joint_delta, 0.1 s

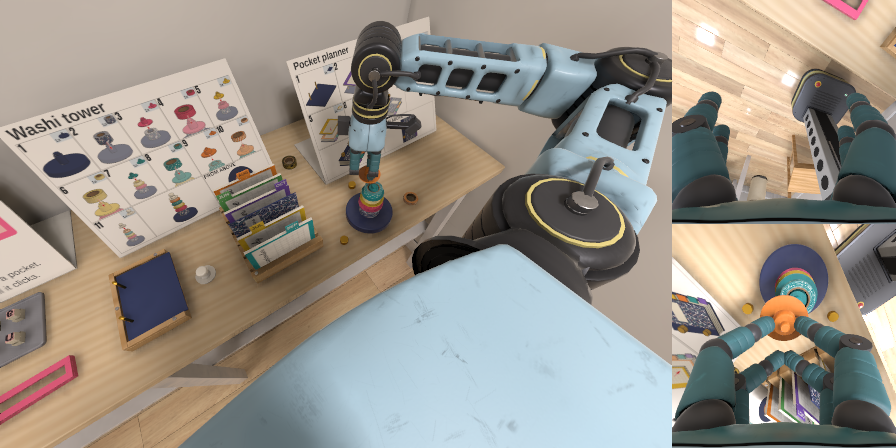R joints 87 88 -84 129 -89 92 84, 361 -333 152, 2 -1 -100, -74 68 -2, 16, tips 19 -16 131, 19 17 131, -19 6 127, -19 -5 127. L joints 112 111 -84 130 -79 116 -49, 267 432 249, -1 0 -100, 34 -94 -1, 112, tips 19 66 131, 19 -66 131, -19 -66 131, -19 66 131. Torso joints 670. Base. Head -40 59. Camera 103 -44 555, 40 -33 -85, -64 -77 0

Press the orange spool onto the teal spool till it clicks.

R482531489534491479503485t500517493i500475488m500487492r500513492 L500499500500499499500500 B500500500
